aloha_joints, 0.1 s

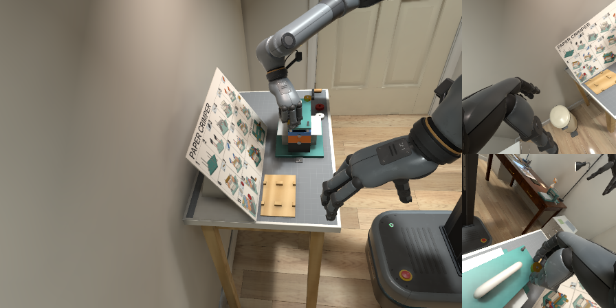R joints 69 38 -69 72 114 -71 -75, 587 -41 944, 0 0 -100, -38 92 0, 20, tips 16 26 124, 25 63 125, 6 63 126, -13 40 66. L joints -26 88 38 105 -91 66 -172, 478 427 1159, 0 0 -100, -100 -1 0, 96, tips 17 13 122, 29 -106 123, 6 -107 125, -18 -107 121. Torso joints 729. Base. Camera 604 778 1609, 17 -70 -69, -99 -10 -14
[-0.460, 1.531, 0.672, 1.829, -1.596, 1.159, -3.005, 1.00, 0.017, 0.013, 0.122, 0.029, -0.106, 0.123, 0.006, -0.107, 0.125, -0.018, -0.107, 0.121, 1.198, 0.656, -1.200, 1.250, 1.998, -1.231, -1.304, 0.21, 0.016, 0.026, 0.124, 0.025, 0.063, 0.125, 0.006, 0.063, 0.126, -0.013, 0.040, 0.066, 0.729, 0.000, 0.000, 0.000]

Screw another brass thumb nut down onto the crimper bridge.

[-0.460, 1.531, 0.673, 1.830, -1.597, 1.160, -3.004, 1.00, 0.017, 0.013, 0.122, 0.029, -0.106, 0.123, 0.006, -0.107, 0.125, -0.018, -0.107, 0.121, 1.197, 0.658, -1.200, 1.251, 1.997, -1.231, -1.304, 0.03, 0.017, 0.040, 0.120, 0.025, 0.060, 0.123, 0.006, 0.058, 0.122, -0.013, 0.040, 0.063, 0.729, 0.000, 0.000, 0.000]
